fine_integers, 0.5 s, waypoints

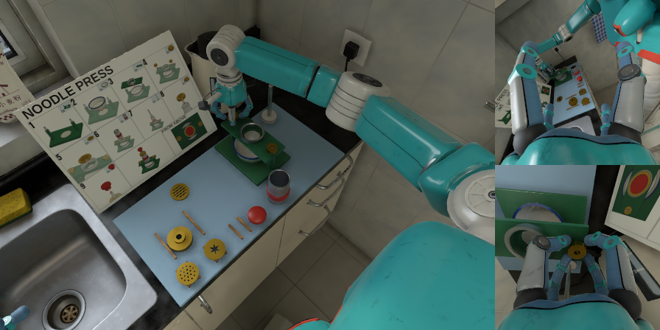R 582 -380 113, 0 -1 -100, 69 -72 1, 31, tips 0 -22 123, 22 0 123, 0 22 123, -22 0 123. L 364 188 342, -22 -97 -14, -93 16 34, 126, tips 0 73 123, 73 0 123, 0 -73 123, -73 0 123. Base. Camera 158 40 771, 37 -41 -83, -76 -65 -1
58236,-38048,11290,29070,11684,-6,3098,0,-2213,12308,2247,0,12270,0,2225,12291,-2227,0,12276,36443,18771,34176,13227,-11688,7388,12610,0,7273,12311,7281,0,12308,0,-7280,12308,-7281,0,12308,0,0,0

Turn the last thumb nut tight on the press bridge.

58194,-38111,11391,17572,25986,-133,3297,0,-2250,12323,2259,0,12258,0,2347,12312,-2317,0,12298,36461,18779,34169,13228,-11691,7390,12610,0,7274,12311,7282,0,12307,0,-7282,12307,-7282,0,12307,0,-1,0
